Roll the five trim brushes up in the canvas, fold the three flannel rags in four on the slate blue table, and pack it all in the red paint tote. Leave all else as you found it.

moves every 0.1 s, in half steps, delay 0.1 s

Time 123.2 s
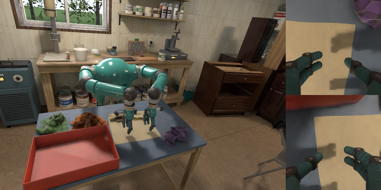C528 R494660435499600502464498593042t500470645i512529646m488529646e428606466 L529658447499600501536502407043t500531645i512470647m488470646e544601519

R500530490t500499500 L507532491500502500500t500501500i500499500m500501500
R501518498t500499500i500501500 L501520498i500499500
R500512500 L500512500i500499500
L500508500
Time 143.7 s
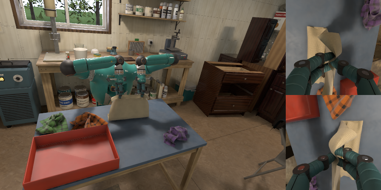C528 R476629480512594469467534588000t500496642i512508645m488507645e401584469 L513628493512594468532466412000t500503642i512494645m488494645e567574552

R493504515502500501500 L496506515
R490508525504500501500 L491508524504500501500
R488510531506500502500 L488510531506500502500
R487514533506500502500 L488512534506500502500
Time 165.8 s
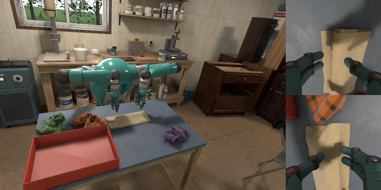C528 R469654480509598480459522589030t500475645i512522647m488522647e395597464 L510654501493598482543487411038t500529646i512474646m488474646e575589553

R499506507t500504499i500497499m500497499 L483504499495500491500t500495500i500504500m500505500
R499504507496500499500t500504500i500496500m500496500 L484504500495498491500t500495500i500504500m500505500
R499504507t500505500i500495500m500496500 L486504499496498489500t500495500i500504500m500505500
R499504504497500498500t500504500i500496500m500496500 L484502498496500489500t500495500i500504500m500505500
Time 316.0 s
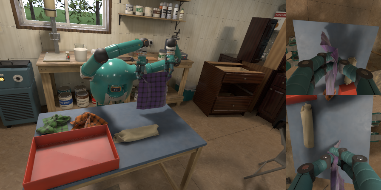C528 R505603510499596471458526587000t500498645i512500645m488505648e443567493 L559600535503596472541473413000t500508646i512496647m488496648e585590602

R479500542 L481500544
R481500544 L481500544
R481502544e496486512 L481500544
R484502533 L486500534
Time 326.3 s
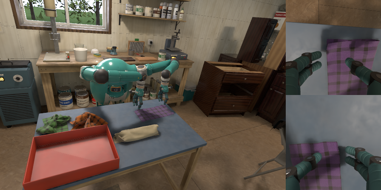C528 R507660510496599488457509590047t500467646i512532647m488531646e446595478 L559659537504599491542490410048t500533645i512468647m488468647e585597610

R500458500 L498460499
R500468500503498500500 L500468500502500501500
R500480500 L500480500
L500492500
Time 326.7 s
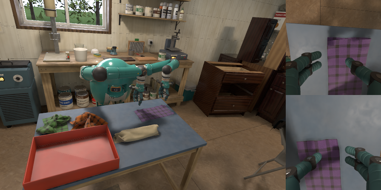C528 R507651510497600491456507590047t500467646i512532647m488531646e444591478 L559650537504600493542492410048t500533645i512468647m488468647e585596609

hold
R500500500
hold
R502500501500504500500 L501500496500502500500
R504500501501510498500 L500502490503508500500
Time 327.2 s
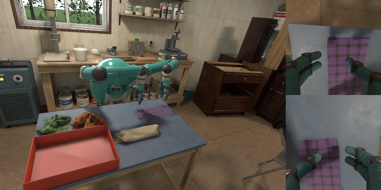C528 R507650510497600491457507590047t500467646i512532647m488531646e444591478 L559649537503600493542492410048t500533645i512468647m488468647e585596609

R508502503501518498500 L502502481503518500500t500499500i500501500m500501500
R511502506502526497500 L503502474503526500500
R514500508502530497500t500501500i500499500m500499500e507492508 L504502470502530501500t500498500i500502500m500502500
R513500510504530498500 L502502468502532501500t500499500i500501500m500501500
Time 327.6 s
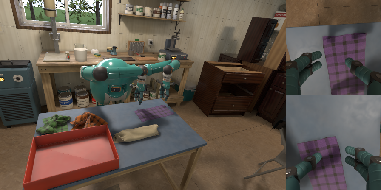C528 R509650511498600493471506596047t500467646i512532647m488531646e445591478 L560649532503600495528494404047t500532645i512469647m488469647e586597605

R513502510504532498500t500503500i500498500 L502502468503532500500e504498465
R512502507502532497500t500501500i500499500 L502502468503530500500
R514500508502530497500m500499500 L502500468503530500500i500501500
R515502510502530497500 L502502468503530500500
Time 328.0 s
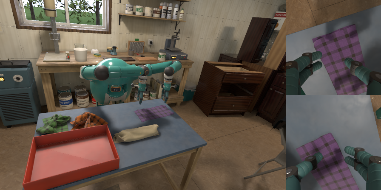C528 R511651513498600496494504600044t500469646i512530647m488531646e447590480 L560649526501600496505496400045t500532645i512469647m488469647e587597597

R515502510502530497500i500499500 L502504468503532500500t500498500i500502500m500502500
R517502508502532497500 L500504472503532500500t500494499i500504499m500504499
R518504509504532495500t500501500m500499500 L497504472503530500500t500498500i500502500m500502500
R518504509505530497500i500499500e507494508 L495506471503530500500t500501500i500499500m500500501
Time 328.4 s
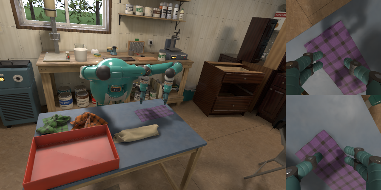C528 R516651515500600499521501598043t500469646i512530647m488530646e450590482 L560650518501600499479499402039t500528645i512472646m488472646e588598587

R517506508502530497500e510494510 L494508472502532501500i500499500m500499500
R518504506500532497500 L491508473502532501500i500499500
R519508508498532499500m500499500 L490508474502530501500e496500469
R522508507498530499500 L487508474502530501500e495498468
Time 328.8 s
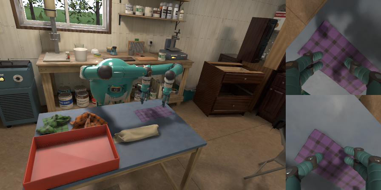C528 R519652517501600500540500592042t500470646i512529647m488529646e451590484 L559651513500600500459500409042t500530645i512471646m488471646e588599582

R524510509500530497500 L485510473502530501500
R525510510498532496500 L484512475502532501500
R527512508497532498500i500499500 L483512476500532503500t500498500i500502500m500501500
R528512510497530498500 L482512478500530503500t500495499i500504499m500504499
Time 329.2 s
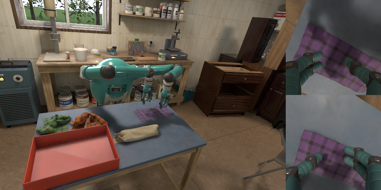C528 R524654518502600498561500580042t500470646i512529647m488529646e455590487 L556654507499600501439501421042t500530645i512471646m488471646e587599575

R528512510500530497500 L480514477502530501500t500499500i500501500m500501500
R528512510500530497500 L480514477502532501500i500499501m500499501
R529512508497532498500t500501500m500499500e523500526 L480512477502532501500t500502501i500498501m500499501
R528512510497532498500e523496529 L480512477502530501500i500499500
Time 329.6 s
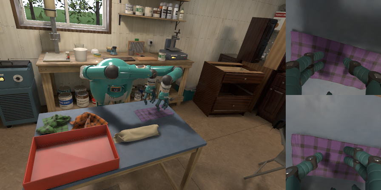C528 R531657521503600496579500561041t500470646i512528647m488529646e462591493 L551657502498600503420501440040t500529645i512472647m488472647e585602566

R525512510500528497500 L482512481500526503500
R521508506500520497500 L486510486499520502500
R513504503498512499500 L492506491500514500500
L497502495
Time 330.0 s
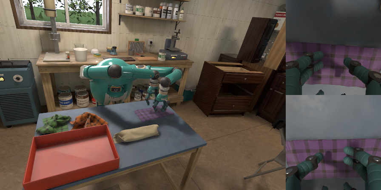C528 R536659522503600495588499548040t500471646i512528647m488528646e465592497 L549659499498600503412500452040t500529646i512472647m488472647e584603562

hold
hold
hold
R500506500 L500506500
R500514500 L502512501
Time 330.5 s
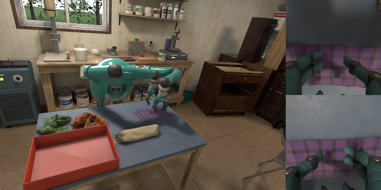C528 R536659522503600495588500547040t500471646i512528647m488528646e465592497 L548659498498600504411500454040t500529646i512472647m488472647e584604561

R500520500 L502520501
R502524501 L502524501
R500526503 L500526500
R499526502 L503526500
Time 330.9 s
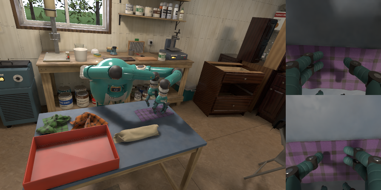C528 R536664522503600495588500547040t500471646i512528647m488528646e466595497 L549663498498600504411500454040t500529646i512472647m488472647e584606561

R500522500 L503520500
R500516500 L500514500
R500508500 L500508500
Le500494503
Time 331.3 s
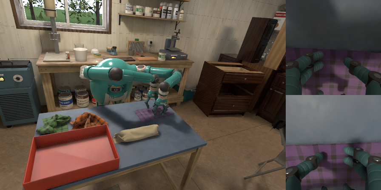C528 R536668522503600495588500547040t500471646i512528647m488528646e467596496 L549667498498600504411500453040t500529646i512472647m488472647e584607561

hold
hold
R500502500 L500502500
R500504500 L500504500
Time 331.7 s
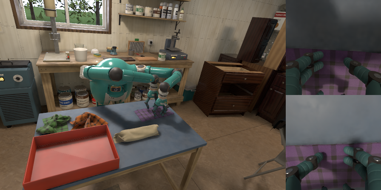C528 R536668522503600495588500547040t500471646i512528647m488528646e467596496 L549667498498600504411500453040t500529646i512472647m488472647e584606561

hold
hold
hold
R502502501 L500502500
L500504500
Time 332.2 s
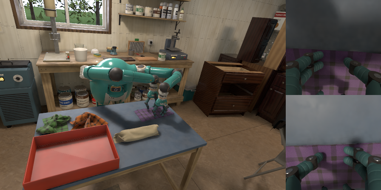C528 R536669522503600495588500547040t500471646i512528647m488528646e467597496 L549668498498600504411500453040t500529646i512472647m488472647e584606561

R500502500
hold
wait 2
R500502500 L500502500
R500504500
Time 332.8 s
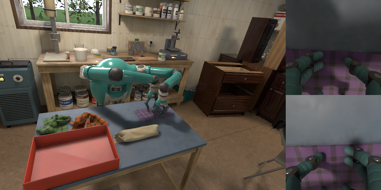C528 R536669523503600495588500547040t500471646i512528647m488528646e467597496 L549668498498600504411500453040t500529646i512472647m488472647e584607561

L500502500
hold
hold
R500502500 L500502500
R501504498 L500504500
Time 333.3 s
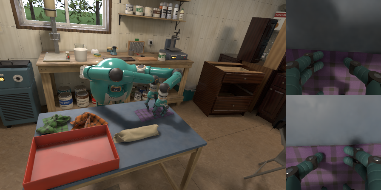C528 R536670522503600495588500547040t500471646i512528647m488528646e467597496 L549669498498600504411500453040t500529646i512472647m488472647e584607561

L500504500
R500502500
hold
hold
R500504500
R500506500
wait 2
Rt500504499i500498500m500498500 Lt500496499i500502500m500503499
R500506500t500512496i500491498m500491498 L500504500t500489497i500508498m500509498
Rt500520493i500485496m500485496 Lt500482494i500514496m500514496
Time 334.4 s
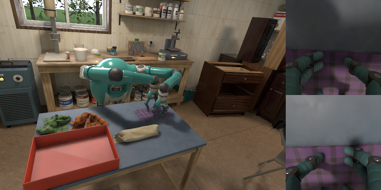C528 R536670523504600495588499547038t500472645i512528646m488527646e467598496 L549669498498600504411500453037t500527645i512472646m488474646e584607561

Rt500518494i500485496m500486496 L500504500t500483495i500514497m500513497
Rt500509499i500491499m500492499 Lt500492498i500508499m500507499
Rt500501502i500497501m500498501 Lt500499501i500503501
Rt500495503i500502502m500502502 Lt500504502i500498501m500498501
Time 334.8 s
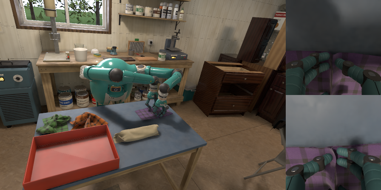C528 R536671522503600495588499547006t500491640i512514643m488513643e467598496 L549669498498600504411500453008t500511640i512486643m488486643e584607561

Rt500490503i500507502m500507502 Lt500509504i500494502m500494502
Rt500487504i500509503m500509503 Lt500512504i500491503m500492503
Rt500489503i500510503m500508502 Lm500493502
Rt500491503i500509503 Lt500508502i500493502m500495501
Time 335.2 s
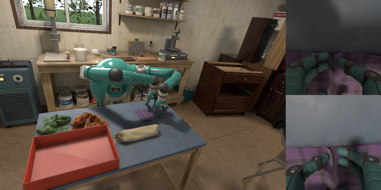C528 R536670523503600495588499547020t500481644i512517645m488520646e467598496 L549669498498600504411500454022t500520644i512481646m488480646e584607561

Rt500497501i500504502m500499500 Lt500502501i500498501m500499501
Rm500499500 Lt500496500i500502500m500503500
Rt500504499i500498500m500496499 Lt500490497i500507498m500508498
Rt500509498i500495499m500493498 Lt500486495i500510497m500511497
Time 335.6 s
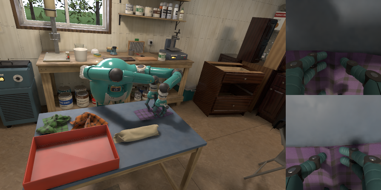C528 R536670523503600495588499547025t500478645i512519646m488521646e467598496 L549669498498600504411500454024t500521645i512480646m488479646e584607561

Rt500513496i500492498m500490497 Lt500487496i500510497m500510497
Rt500518493i500486496m500486496 Li500507498m500508498
Rt500516493i500486495m500487495 Lt500494499i500506499m500507499
Ri500489497m500490497 Li500505499
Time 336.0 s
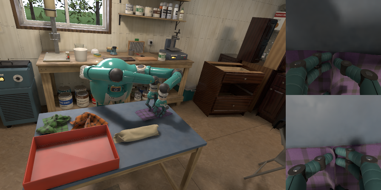C528 R536671522503600495588500547000t500494640i512508643m488508643e467598496 L549669498498600504411500453002t500508641i512490643m488490644e584607561

Rt500506498 Lt500494498i500506499m500506498
Lt500492497i500507498m500507497
Rt500509497i500492497m500491497 Lt500490496i500508498m500509497
Rt500511495i500490496m500490496 Lt500486493i500512495m500512495
Rt500512495i500489496m500489496 Lt500485493m500513495
Rt500512494m500488495 Lt500485492i500513495
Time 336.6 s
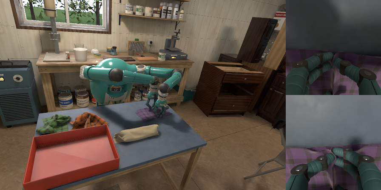C528 R536671522503600495588499547000t500495641i512507644m488508644e467598496 L549669498498600504411500453000t500508642i512492644m488491644e584607561

Ri500489495 Lt500485492m500513495
Rt500513494i500488495m500487495 Lm500514494
Lt500484492i500513494
Rt500513493
Rt500514493i500487495m500486494
Ri500487494 Li500514494m500514494
hold
Rt500515492i500487494
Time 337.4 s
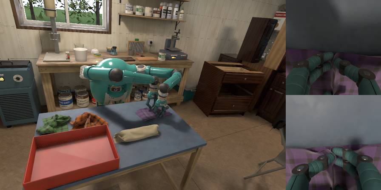C528 R536670522503600495588499547000t500495642i512506645m488507645e467598496 L549669498498600504411500453000t500507643i512492645m488492645e584607561

Lt500483491
hold
Rm500485493
Rm500486493
Rt500509495i500491496m500490495
Rt500499501i500500499m500499500
Rt500492503i500506501m500505501
Rt500491504i500507502m500506502
Rt500491503i500507502m500506501
Rt500490503i500509503m500507501
Rt500490502i500509503m500507501
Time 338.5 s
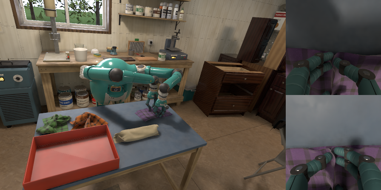C528 R536670523503600495588499547005t500489644i512510645m488512646e467598496 L549669498498600504411500453000t500507643i512492645m488492645e584607561

Rt500490502i500509502m500503500
Ri500508502m500500499
Rt500491501i500511502m500501500
Rm500501500
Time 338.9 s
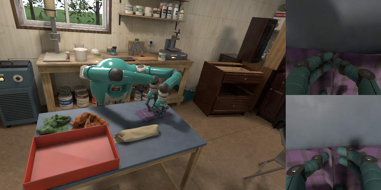C528 R536670523503600495588499547017t500482646i512515646m488517647e467598496 L549669498498600504411500453000t500507643i512492645m488492645e584607561

Rt500491500i500512501m500504500
Ri500511501
Rt500492500i500513501m500505500
Rt500494501i500512502
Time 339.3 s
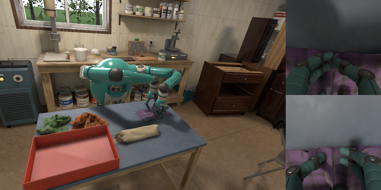C528 R536670523503600495588499547029t500474645i512522646m488520646e467598496 L549669498498600504411500453000t500507643i512492645m488492645e584607561

Rt500493500i500513501m500505500
Rt500495501i500511502
Rt500494500i500512501m500505500
Ri500511501m500503500
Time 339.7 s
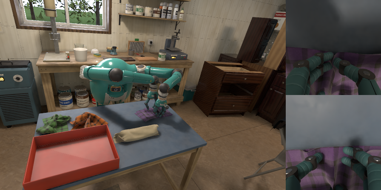C528 R536670522503600495588499547040t500469646i512528646m488525647e467598496 L549669498498600504411500453000t500507643i512492645m488492645e584607561

Rt500495500i500513501m500504500
Rm500503500
hold
Rt500502500i500501501m500497500
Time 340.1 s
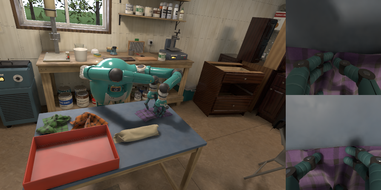C528 R536670523504600495588499547047t500466645i512533646m488529647e467598496 L549669498498600504411500453000t500507643i512492645m488492645e584607561

Rt500509499i500493500m500492499
Rt500516496i500487498m500487497
Rt500516496i500486498m500487497
Rt500509498m500492498
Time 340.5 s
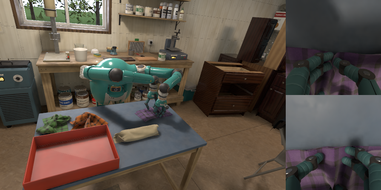C528 R536670523504600495588499547034t500474644i512528646m488522646e467598496 L549669498498600504411500453000t500507643i512492645m488492645e584607561

Rt500502500i500495500m500497500
Rt500498502i500499501m500500501
Rt500497502
Rt500497502i500501501m500501501
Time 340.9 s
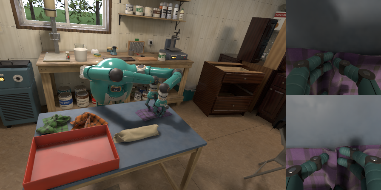C528 R536670523503600495588499547018t500482643i512520644m488515644e467598496 L549669498498600504411500453000t500507643i512492645m488492645e584607561

Ri500501501m500501501
Rt500498501m500501501
hold
Rt500498501i500501501m500501501
Rt500497501i500502501m500503501
Rt500499501m500501500
Rt500503500i500499501m500498500
Rt500506499i500497500m500495499
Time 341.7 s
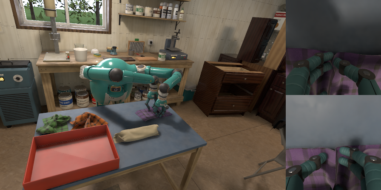C528 R536670523503600495588499547022t500480645i512520645m488517646e467598496 L549669498498600504411500453000t500507643i512492645m488492645e584607561

Rm500495499
Rt500509497i500493499m500492498
Rt500510496i500491498m500491497
Rt500515494i500487496m500488496
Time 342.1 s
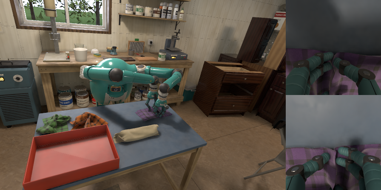C528 R536670523503600495588499547010t500487643i512516645m488511645e467598496 L549669498498600504411500453000t500507643i512492645m488492645e584607561

Rt500512495i500489496m500490496
Rt500513495i500490497m500489496
Rt500510496
Rt500512495i500492498m500488496
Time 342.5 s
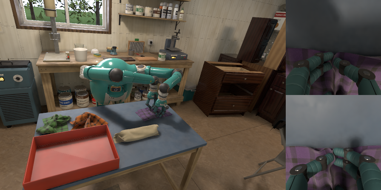C528 R536670522503600495588500547000t500493642i512507644m488506644e467598496 L549669498498600504411500453000t500507643i512492645m488492645e584607561

Rt500513494i500490497m500487495
Rt500514493i500490496
Rm500486494
Rt500515493i500489496
Ri500489495
Rt500515492
Rt500516492m500485493
hold
hold
Ri500488495
Rm500484493
Rt500516491
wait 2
R500500500 L500498500
R500496500 L500494500
R500490500 L501490498
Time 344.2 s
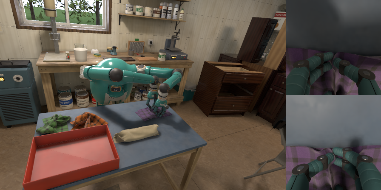C528 R536670522503600495588500547000t500494643i512507645m488506645e467598496 L549669498498600504411500453000t500507643i512492645m488492645e584607561

R500486500i500488494 L501486498
R500484500m500484492 L500484500
R500484500 L500484500m500515493
R500484500 L500484500
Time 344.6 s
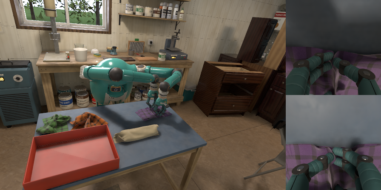C528 R536667522503600495588499547000t500494643i512507645m488506645e467597496 L549666498498600504411500454000t500507643i512492645m488492645e584606561

R500484500e498488503 L500484500
R500484500e496482505 L500484500
R500484500e498488503 L500484500
R500484500 L501484498
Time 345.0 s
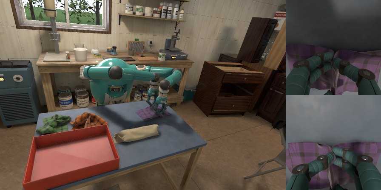C528 R536664522503600495588499547000t500494643i512507644m488506645e466594497 L549662498498600504411500453000t500507643i512492645m488492645e584605561

R500486500 L500488500
R500486500 L500488500
R499490502 L500492500
hold
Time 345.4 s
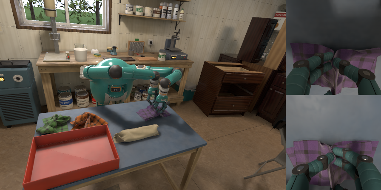C528 R536661522503600495588500547000t500494643i512507644m488506645e466593497 L549660498498600504411500453000t500507643i512492645m488492645e584604562

R500498500
hold
hold
R500492500 L500492500
R499484502 L500482500
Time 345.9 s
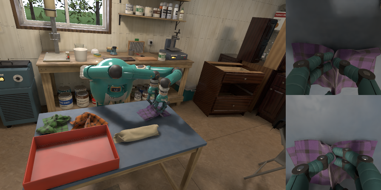C528 R536660522503600495588500547000t500494643i512507644m488506645e466592497 L549659498498600504411500453000t500507643i512492645m488492645e584604561

R499474502 L500472500
R499466502 L500468500
R500462500 L501464498
R500464500 L500464497e496482499
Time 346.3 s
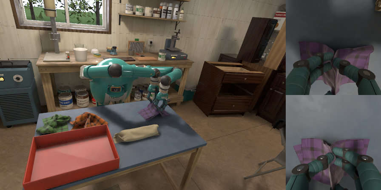C528 R536654522503600495588499547000t500494643i512507644m488506645e465589498 L549653498498600504411500454000t500507643i512492645m488492645e583601562

R499464502 L498464499e494480498
R499464502 L500464500
R500464503 L502464501
R500462503500502500500e497478510 L501464498
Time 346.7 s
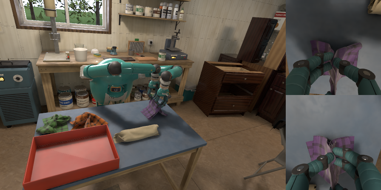C528 R536646522503600495588499547000t500494643i512507644m488506645e464586499 L549645498498600504411500454000t500507643i512492645m488492645e583598561

R500464503501502498500e494478508 L501464498
R500464500500502497500 L500464500
R500464503500502497500 L502464501
R502462504501504496500 L503462500
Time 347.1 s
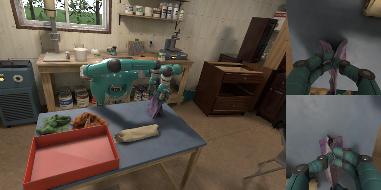C528 R536638523505600495589498546000t500494643i512507644m488506645e463582501 L549638499498600504411500454000t500507643i512492645m488492645e582595561

R505464504499504494500 L504464501
R509466505499502494500 L507466501
R515470510501502496500 L515470504
R521476512502502494500 L521476509500502500500
